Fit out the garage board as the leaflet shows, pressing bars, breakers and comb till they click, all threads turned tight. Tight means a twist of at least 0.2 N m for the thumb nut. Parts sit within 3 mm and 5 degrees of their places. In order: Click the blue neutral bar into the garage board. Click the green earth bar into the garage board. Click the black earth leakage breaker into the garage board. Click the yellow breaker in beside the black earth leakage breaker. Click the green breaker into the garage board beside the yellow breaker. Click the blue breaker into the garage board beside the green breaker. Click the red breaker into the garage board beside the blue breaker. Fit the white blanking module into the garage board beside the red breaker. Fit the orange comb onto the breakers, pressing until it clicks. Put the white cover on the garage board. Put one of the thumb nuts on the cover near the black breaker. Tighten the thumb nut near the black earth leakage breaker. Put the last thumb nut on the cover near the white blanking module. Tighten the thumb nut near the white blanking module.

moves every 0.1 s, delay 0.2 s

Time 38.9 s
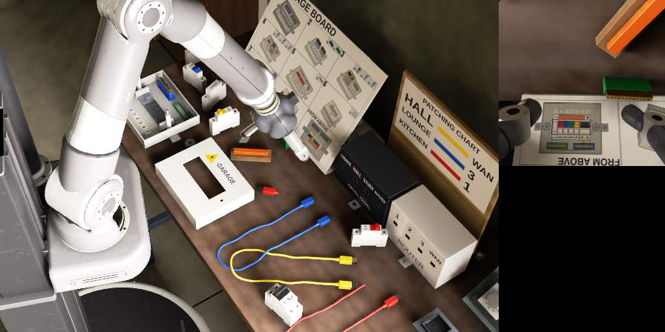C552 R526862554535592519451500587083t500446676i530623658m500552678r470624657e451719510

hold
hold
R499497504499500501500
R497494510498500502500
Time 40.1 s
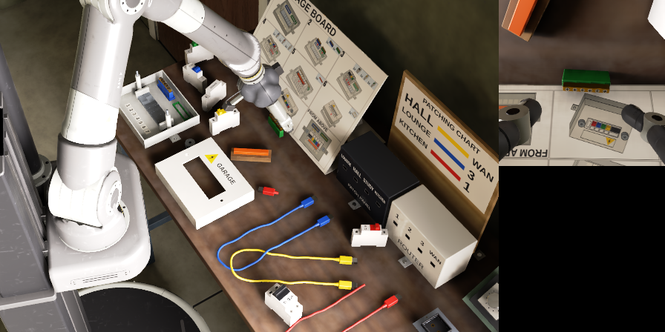C552 R518861576534592518453501588083t500446676i530623658m500552678r470624657e441724524

hold
hold
R500514500t500505500m500496500
R500525499t500512500m500488500
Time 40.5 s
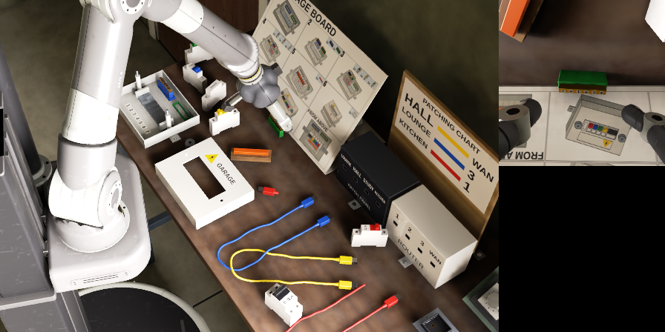C552 R517862577534592518453500588083t500446676i530623658m500552678r470624657e440724525

R501521499t500512500m500488500
R500509500501500500500t500512500m500488500
R500502499t500512500m500488500
R500501500t500502500i500501499m500496500r500499501
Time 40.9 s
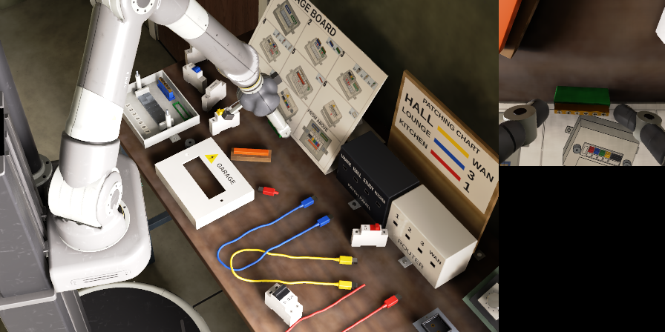C552 R518870577534592518453500588063t500455676i530623658m500542678r470624657e444728529

Rt500505499i500499501m500492498r500496504
Rt500507498i500495505m500487497r500493506
Rt500509498i500491507m500486497r500493506
Rt500511498i500491507m500486497r500492506
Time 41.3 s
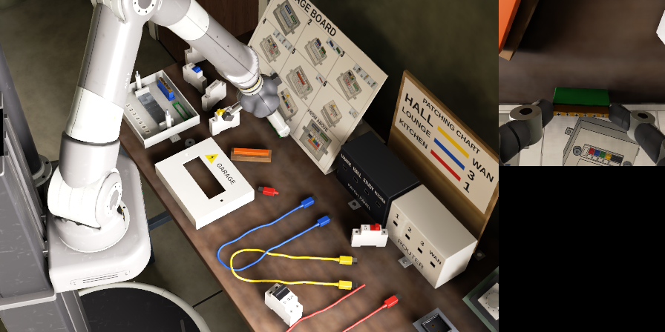C552 R517870577534592519453500588053t500460676i530622659m500537678r470623658e445728529

Ri500492506m500486497r500492506
Ri500492505r500492506
Ri500492505r500492505
Ri500492505r500492505
